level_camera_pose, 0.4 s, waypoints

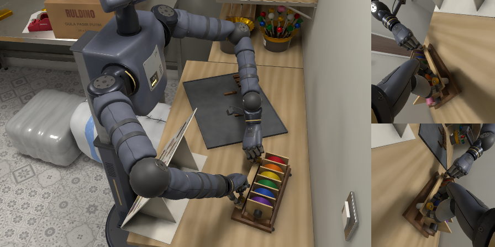R 144 1091 748, 43 90 -11, 26 0 97, 13, tips 16 25 125, 16 62 125, 7 44 65, -9 40 58, -21 40 53. L 227 1093 928, 39 90 -20, 46 0 89, 10, tips 16 -30 124, 15 -66 125, 7 -44 66, -10 -41 58, -22 -41 53. Base. Camera 1170, -3 69 72, 100 4 0
R536773437543590489526500597013t500500500i500500500m500500500r500500500l500500500 L557773482539590480546500589010t500500500i500500500m500500500r500500500l500500500 B500500500

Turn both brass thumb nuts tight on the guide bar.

R536773436544589510475501597009t499506499i500498499m499500509r499500507l500499506 L557773482543590498504500600007t499497499i500503499m500500508r500501507l501502506
